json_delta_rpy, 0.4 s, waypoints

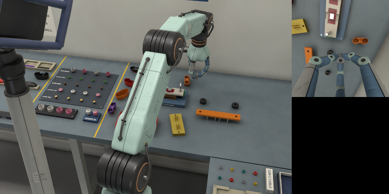R 518 -334 121, 0 1 -100, 77 -63 -1, 15, tips 0 -15 146, 14 8 147, -13 8 146. Base. Camera -628 -8 1002, 76 -7 -65, -12 -99 -2

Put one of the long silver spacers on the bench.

{"arm": {"position": {"x": 12.6, "y": -38.9, "z": -77.0}, "rotation": {"roll": -0.6, "pitch": 0.0, "yaw": -10.8}, "grip": 0.00, "thumb": {"thumb_x": 0.0, "thumb_y": 4.6, "thumb_z": -2.1}, "index": {"index_x": -7.0, "index_y": -3.8, "index_z": -3.1}, "middle": {"middle_x": 7.3, "middle_y": -4.5, "middle_z": -3.8}}, "base": {"forward": 0.0, "left": 0.1, "turn_left": 0.0}}
